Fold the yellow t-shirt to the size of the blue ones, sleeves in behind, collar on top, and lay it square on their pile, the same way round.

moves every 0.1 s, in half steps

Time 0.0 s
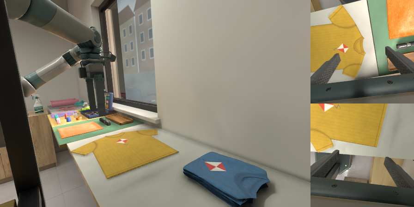C510 R442532401500600500555500417128e412455321 L416515487500600500445500584128e353460543

R496498502 L496498502
R497498499
R499496498500502500500
R503494497502504499500
R507492495504506498500
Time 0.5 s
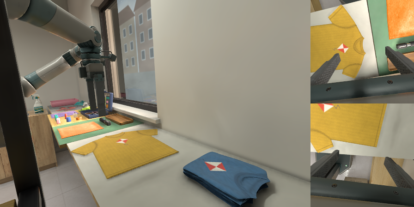C510 R442532400500600501554501416128e412456321 L416515487500600500445500584128e353460543

R511492491506508498500
R516490487506512498500
R519488483507516497500
R525486481509518496500e488514477
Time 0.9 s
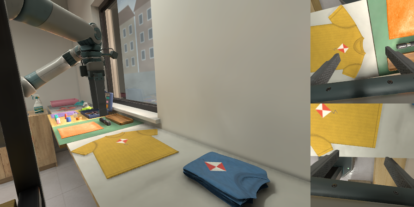C510 R445530398501600504548503412128e411458318 L416515487500600500445500584128e353460543

R528486480511520495500
R533484476511524495500
R535484470511526495500
R540484466514528497500e486532465
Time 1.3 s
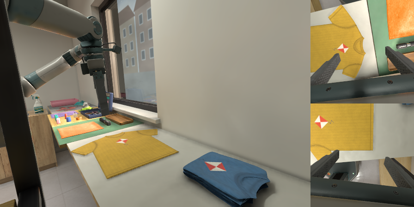C510 R451528394505599511536509407128e408462312 L416515487500600500445500584128e353460543

R541486464516530496500
R544488460518532497500
R546488459518534497500
R548492459519534499500e491552463
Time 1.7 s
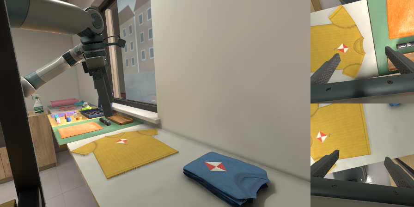C510 R459526387509597520518519403128e406470305 L416515487500600500445500584128e353460543

R550496458520536501500e492554464
R552498457520536502500
R552502457521536504500
R552508459523538504500
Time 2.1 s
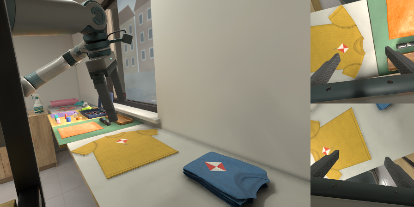C510 R468526380512594530498531405128e404481299 L416515487500600500445500584128e353460543

R554514463524538505500
R554518469525536507500e513580484
R554520474523536510500e518578491
R555526482522534511500e522582495
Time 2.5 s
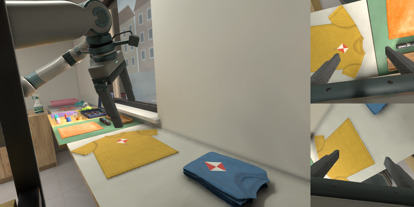C510 R474528376515591538484540410128e405491295 L416515488500600500445500584128e353460543

R499500498500500500500
R499498498
hold
hold
hold
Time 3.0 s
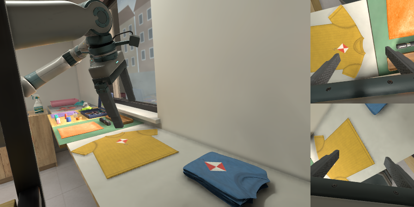C510 R475528376515591538484540410128e405491295 L416515487500600500445500584128e353460543

L502502499500494500500
L505506502500490500500
L510510504500484500500
L513512505500480500500
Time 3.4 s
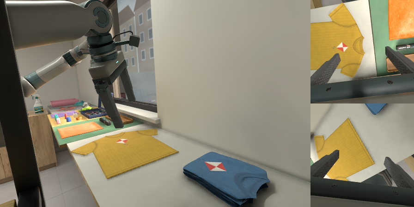C510 R475528376515591538484540410128e405491295 L417516488500600500440500580128e354461543

L516514507500476500500
L516514508500474500500
L518516508500470500500
L521518509500468500500
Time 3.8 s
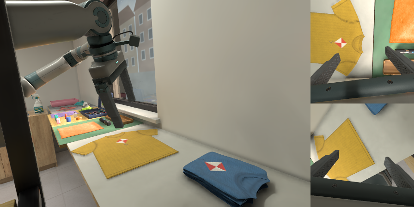C510 R475528376515591538484540410128e405491295 L421519489499600500428500570128e355461542

L523520510499466498500
L525522509501464497500
L526522511501462497500
L528524510502460499500e514504486
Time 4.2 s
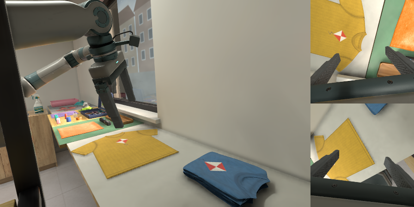C510 R475528376515591538484540410128e405491295 L425523491500600500415500553128e357463541

L529524512500458500500e514504486
L531526511500456500500
L531526511500456500500
L531526511499456498500
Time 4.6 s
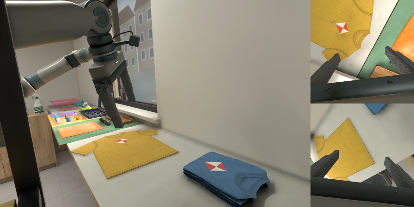C510 R475528376515591538484540410128e405491295 L431527492499600500405499531128e359463539

L531526513499454498500
L531526513501454497500
L531526513502456499500
L531526511502456499500
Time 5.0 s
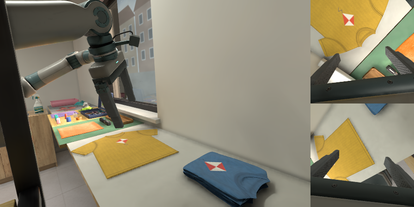C510 R475528376515591538484540410128e405491295 L436532494500600500400500505128e362465537

L531526511500456500500
L529524512499458498500
L528524510499460498500
L526522511499462498500
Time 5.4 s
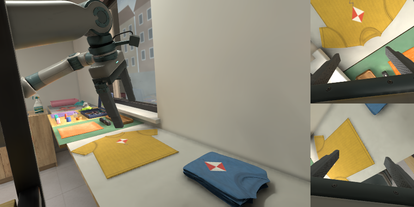C510 R475528376515591538484540410128e405491295 L442536496500600500402500480128e365468535

L525522509500462500500
L523520510502464499500
L523518508502468499500e517508478
L521518509502470499500
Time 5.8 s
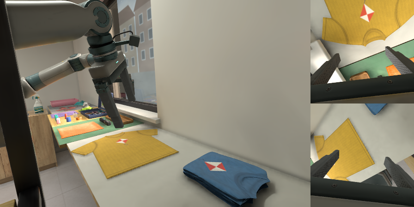C510 R475528376515591538484540410128e405491295 L445539498499600500407500463128e368470532

L518514508500474500500
L516514507499476498500
L513512505499478498500
L510510504499482498500
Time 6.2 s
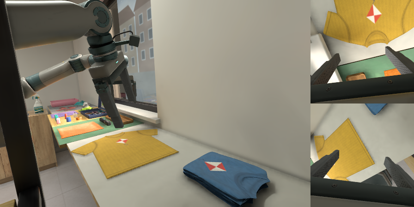C510 R475528376515591538484540410128e405491295 L449542499500600500414500449128e369471530

L506506504500488500500
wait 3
L497498499
hold
hold
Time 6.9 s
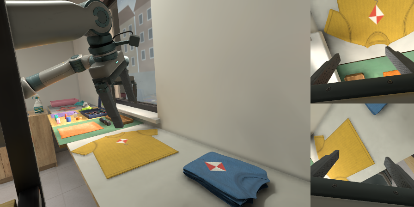C510 R475528376515591538484540410128e405491295 L450543499500600500416499445128e370472529

hold
L496496500
hold
L496496500
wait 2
B498504500
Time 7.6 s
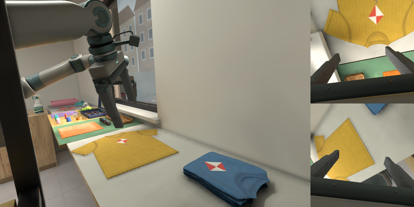C510 R475528376515591538484540410128e405491295 L449543499500600500416499445128e370472529

B494515500
B487529500
B482541499
B479548499
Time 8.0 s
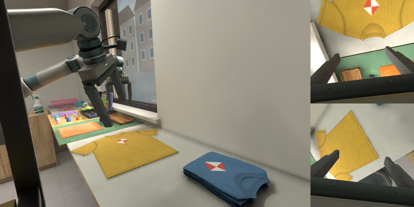C510 R462528384515591538483540410128e394491302 L437543507499600500416499445128e359471537

B480547499
B482540500
B488528500
B495513500
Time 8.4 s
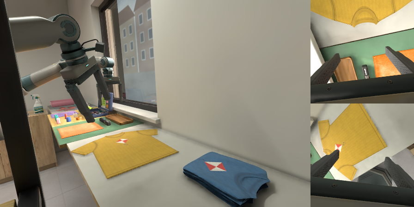C510 R448528393515591537484540410128e379491312 L423543516500600499416500445128e344472546

hold
hold
hold
R490492502
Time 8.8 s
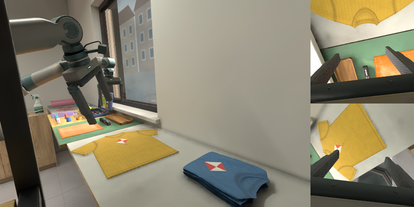C510 R449529392515591538483540410128e378491312 L424543515499600500416499446128e344472546

hold
hold
hold
hold
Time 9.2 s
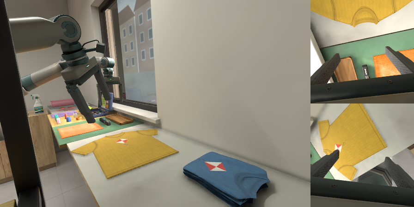C510 R448528393515591538483540410128e378491312 L423543516500600500416499445128e344472547

hold
hold
hold
hold
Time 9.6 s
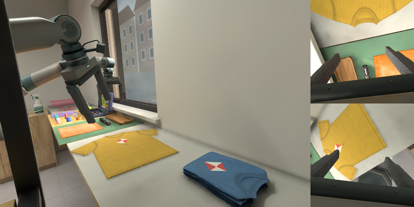C510 R448528393515591538483540410128e378491312 L423543516500600500416499445128e344472547

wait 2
R499500498500502500500
R500500496503504501500
R504500494503506503500
R505502491506508504500
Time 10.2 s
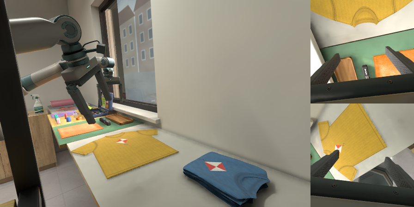C510 R449529392515591538481541411128e378492312 L423543516500600500416499445128e344472547

R509504490506510504500e508524499
R513506488507514506500e507530497
R516508487507516508500e510534498
R518510486509518507500e510538498
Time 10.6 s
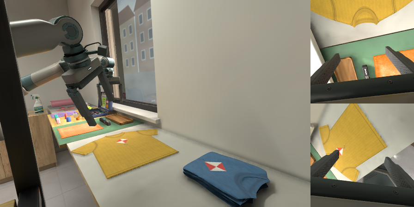C510 R452530390515590541474543414128e379495312 L423543516500600500416499445128e344472547

R520512485510518509500e513538501
R521514487511520511500e516544502
R523516488512522513500e519544505
R525518492512522514500e525550509
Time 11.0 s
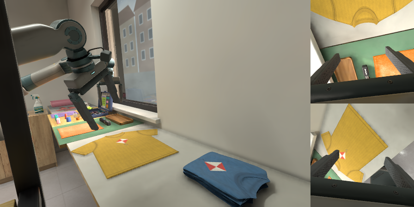C510 R456532388514588545462547420128e380502312 L423543516500600500416499445128e344471547

R528520495512522514500e529552512
R530522500513522516500e535556516
R532522504511524517500e537554522
R532522510512524519500e541552526
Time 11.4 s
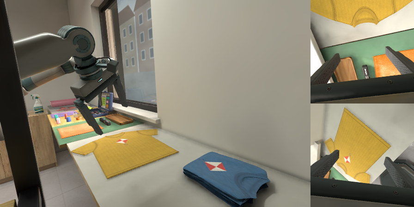C510 R461536387512586550447548430128e385509313 L424543516500600500416499445128e344472547

R535522516510522520500e543550530
R535520522510522520500e547544535 Le504500494
R536518529508522520500e551542540
R536514535508522520500e552536543
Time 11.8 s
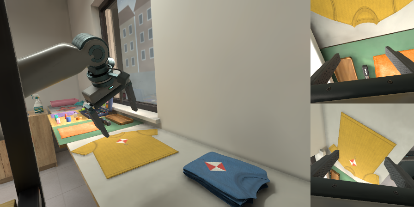C510 R467540390509584554434546441128e391516318 L424543516500600500416499445128e344471547

R538510541507520521500e555528549
R538504545504520520500e554516552
R536500552504520520500e558508558
R533494560503520523500e562504566
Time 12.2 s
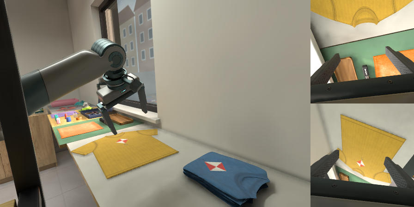C510 R474542397505583556422538451128e400520326 L424543516500600500416499445128e344471547

R532490567502520525500e565496573
R528484573498522527500e562488576
R524478574494522526500e561478579
R520482574489522526500e556468583 Le505506496
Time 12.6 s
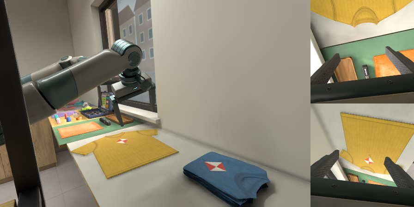C510 R480540409499583556411525461128e410518338 L424543516500600500416499445128e343471547

R515490569482520525500e553462586
R512498562476518525500e550454590
R510498552470518521500e545444589
R511490543466520518500e539438590
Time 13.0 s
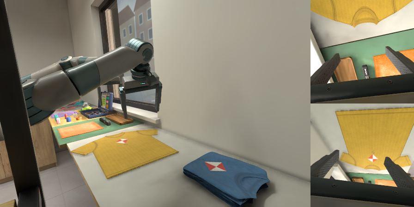C510 R483540419491588546405507469128e418511352 L424543516500600500416499445128e343471547

R509480533465522514500e530432585
R510468524465524510500e525430583
R509462518466520506500e517430579
R510466513469508498500e511434569
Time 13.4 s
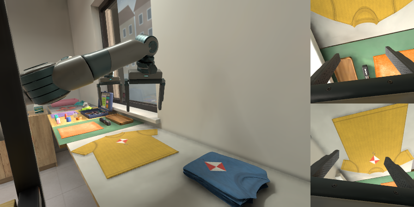C510 R485536424488595530402494481128e422499364 L424543516500600500416499445128e343471547

R510476509475490491500e506442556
R510486504479476487500e503452544
R512490502483466485500e501458539
R513492499483466485500e499464535
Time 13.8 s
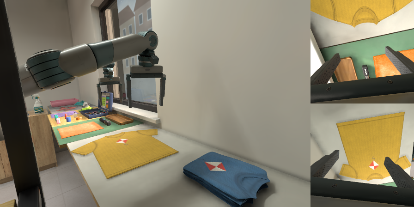C510 R487533425491598517403496475128e423491371 L423543516500600500416499445128e343471547

R512492497486468486500e500466530
R508490494487470488500e497470525
R508490493487474490500e496472523
R506490493488476492500e500476526
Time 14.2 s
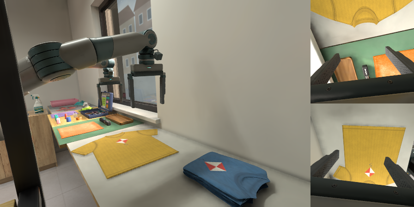C510 R490532424496600507410500456128e422485375 L424543516500600500416499445128e343471547

R505490491489480494500e499480524
R506490493491484495500e498484520
R504492494494488496500e498488516
R501492497497492497500
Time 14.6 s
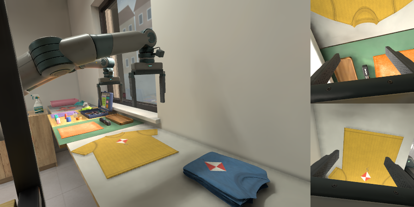C510 R491531423499600502415500448128e421481377 L424543516500600500416499445128e343471547

hold
R497496499497498499500
hold
hold
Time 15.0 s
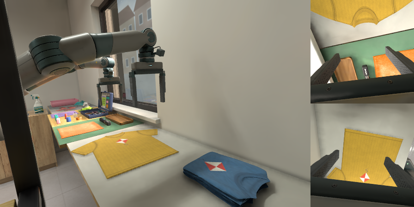C510 R491531423500600500416500445128e421481377 L424543516500600500416499445128e344471547

hold
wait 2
R492496501
R491494499
hold
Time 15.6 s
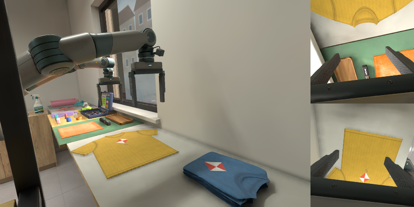C510 R491531423500600500416500445128e421481377 L424543516500600500416499445128e343471547

hold
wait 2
R495498504
R494498511500498500500 B501499497
R490498523 B503498493
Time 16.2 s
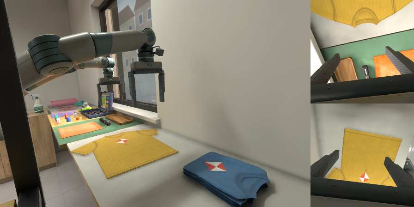C510 R491530422500600500416500445128e421481376 L424543515500600500416500446128e344471546

R487498538500496500500 B504496489
R484500552500494500500 B505495486
R480498562502492499500 B507494484
R475496571502490499500 B508494481
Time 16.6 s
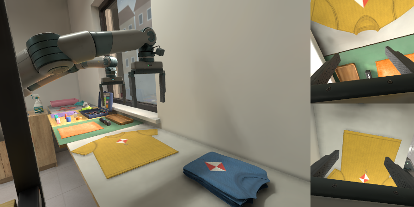C510 R491530421500600500416500446128e422480374 L431543508500600500414499450128e351471543

R474496580500488500500 B508493479
R471498583500488500500 B508493479
R472496585500488500500 B508492479
R473498582500490500500 B508493479
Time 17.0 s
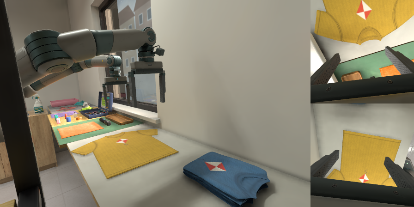C510 R491530420500600500416500446128e424479370 L439543497499600500411499455128e362471537

R475496577500490500500e508494551 B508493481
R478498572500492500500e506492547 B507494483
R480496562500492500500 B506495486
R483496548 B504497489
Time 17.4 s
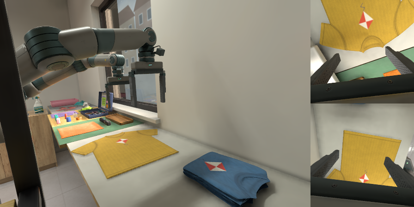C510 R491531421500600500416500446128e425478369 L446543489499600500408499460128e371471532

R486496534502496499500 B503498492
R489498522
hold
hold
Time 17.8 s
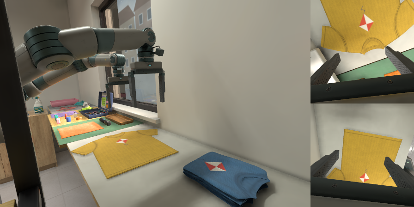C510 R491531422500600500416500446128e425477368 L447543487499600500408499461128e373471531

hold
hold
R500506500500500500496 L498504505500500500495
R504514498500500500490 L500510511500498500489
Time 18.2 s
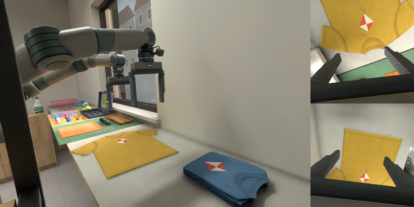C510 R491531422500600500416500446118e425478368 L447543487499600500408499461117e373471531

R507524497 L501516519500496500500
R509530496500500500492 L503522523500496500492
R512536497 L504526524500496500500
R514540497499502498491 L504530524499496498490
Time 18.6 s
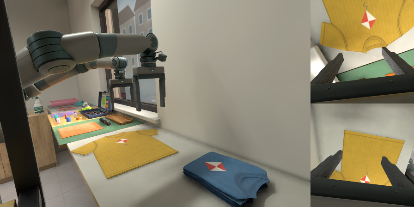C510 R493537421500600501416500446101e426480369 L448547491499600500409499458099e373473533

R515544494 L504532526499494498500
R515548494499502498490 L503536529499494498489
R515552494 L504540531500494500500
R515558494500500500489 L504544531500494500488
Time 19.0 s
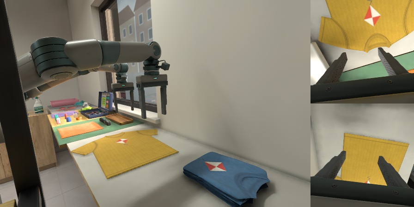C510 R496545420500600500416500446080e428484368 L449553495500600500410499455077e374476536

R517560495 L505546528500492500500
R516562496500502500489 L504546526502492499488
R514564497 L503548523502492499500
R511564495500502500490 L503550518500492500489
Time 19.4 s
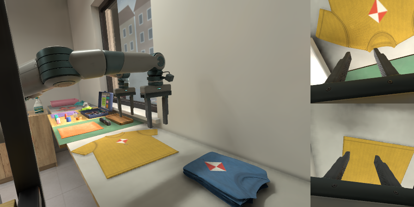C510 R499556419500600500415500447059e430490369 L450562499500600500413500451054e375481538

R511564495 L502550516499492498500
R509564496499502498491 L503550514499494498496
R508564499 L502550510
R506562498e506528510 L500548506500496500500
